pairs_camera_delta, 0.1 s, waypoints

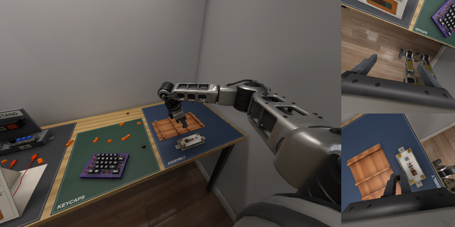R 74 54 586, 43 70 58, 15 57 -81, 13. L -397 186 118, 0 81 58, 88 -28 39, 110. Base. Head -29 36. Camera 1300, 0 -81 -58

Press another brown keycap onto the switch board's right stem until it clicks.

R: position x=+22 y=+34 z=-3 rotation rx=+0.1 ry=-11.0 rz=-7.9 grip=-1 | L: position x=+1 y=+1 z=+0 | base forward=+0 left=+0 turn_left=+0.0 | head pan=+0.1 tilt=+0.0
